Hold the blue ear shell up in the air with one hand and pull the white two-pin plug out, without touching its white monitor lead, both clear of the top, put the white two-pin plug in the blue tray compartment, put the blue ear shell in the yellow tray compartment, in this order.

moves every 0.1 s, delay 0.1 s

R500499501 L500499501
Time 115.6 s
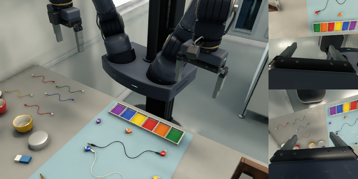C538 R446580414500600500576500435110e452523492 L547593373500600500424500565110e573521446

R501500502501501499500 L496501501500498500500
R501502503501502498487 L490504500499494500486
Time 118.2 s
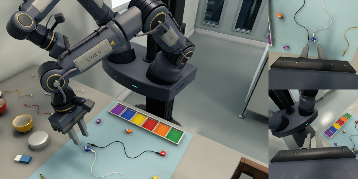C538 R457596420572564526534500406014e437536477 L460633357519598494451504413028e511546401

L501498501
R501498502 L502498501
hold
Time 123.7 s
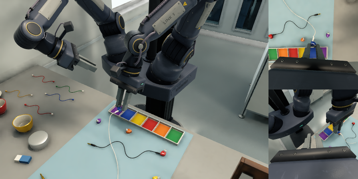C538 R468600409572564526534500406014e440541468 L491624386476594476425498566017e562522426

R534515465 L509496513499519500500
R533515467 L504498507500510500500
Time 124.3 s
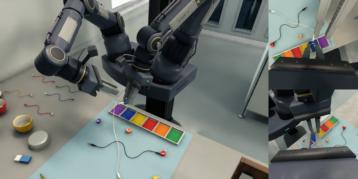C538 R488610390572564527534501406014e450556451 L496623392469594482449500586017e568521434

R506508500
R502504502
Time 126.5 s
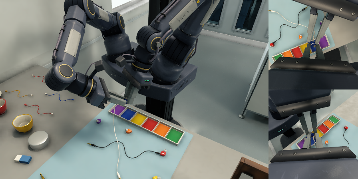C538 R493620389575561526533499406014e450559448 L496623392470594482448500586017e568521434

hold
R500499501500500500486
hold
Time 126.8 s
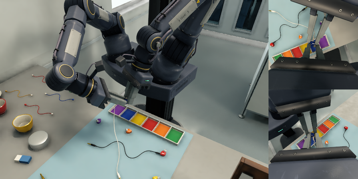C538 R493620389575561526533499406014e450559448 L496623392470594482448500586017e568521434

hold
hold
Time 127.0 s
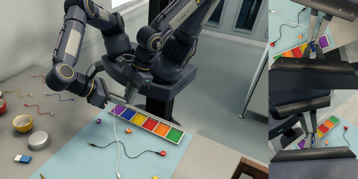C538 R493620389575561526533499406005e450559448 L496623392470594482448500586017e568521434

hold
hold
hold
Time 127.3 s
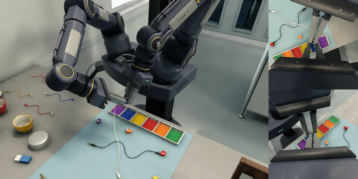C538 R493620389575561526533499406004e450559448 L496623392470594482448500586017e568521434

hold
R498499501
R497499500
R495499500
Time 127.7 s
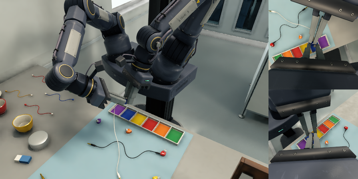C538 R493620389575561526533499406004e450560448 L495622392469593482449500586017e568521434

R492499499
R489498498 L501500502
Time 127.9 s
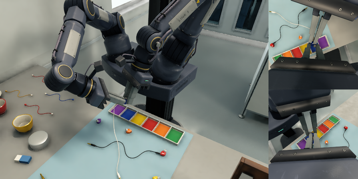C538 R492620389575560526533499406004e450560448 L495622392469593482449500586017e568521434

R487498497 L502500502500500499500
R489498498
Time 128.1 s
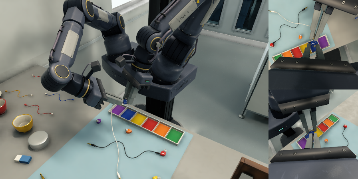C538 R489619388575561526533499406004e449561448 L495623392470594482449500586017e568521434

R490498498
R493498499
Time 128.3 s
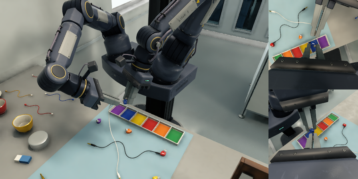C538 R487619387575561526533499406004e449562447 L496623392470593482449500586017e568521434

hold
hold
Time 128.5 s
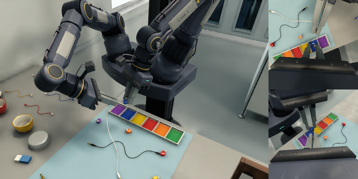C538 R486619387575561526533499406004e448563447 L495623392470593482449500586017e568521434

hold
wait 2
R504503504500497501500 L503499501500504499500
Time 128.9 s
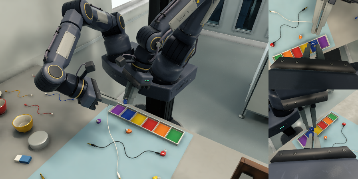C538 R486619387575561526533499406004e448563447 L496623392470593482449500586017e568521434

R508507508499494501500 L508498501500510498500
R513514513499489502500 L515495500499517496500
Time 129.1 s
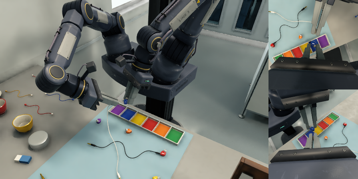C538 R487620387574561528536499407004e449563447 L496622392470594483452500588017e569521434

R517519517499485502500 L521494500499523494500
R520524518499483503500 L525493500499527493500
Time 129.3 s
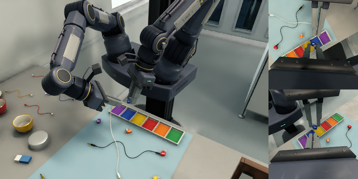C538 R490624390570563534544499410004e451564446 L500621391471595487465502594017e570521436

R520525517499483503500 L526494500499529492500
R515525515499486502500 L525493499499529492500
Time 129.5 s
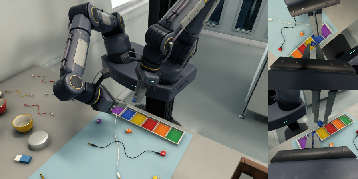C538 R494629394564564542554500416004e454566444 L505620391473596492484504599017e571521438

R510524511499491501500 L524494500499528492500
R505519506499496501500 L519495500499521494500
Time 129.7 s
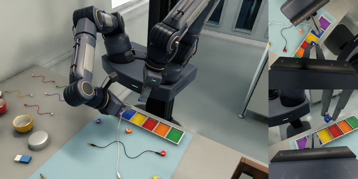C538 R497634396559565547562500422004e458568442 L511619391478597497506505600017e572521440

R501514502 L512497500499513497500
R500509501 L506498500499506498500
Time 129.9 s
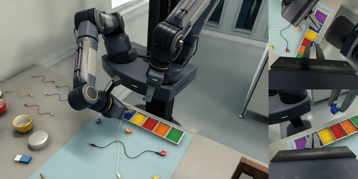C538 R498638397558566548564500423004e459570442 L514618391481598499519505598017e572521441

R499505501 L502499501500502499500
hold
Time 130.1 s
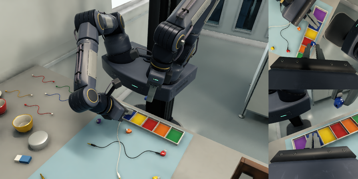C538 R498640397558566548564500423004e459571441 L515618391482598499523505597017e572521441

hold
R500499501500500500510
hold
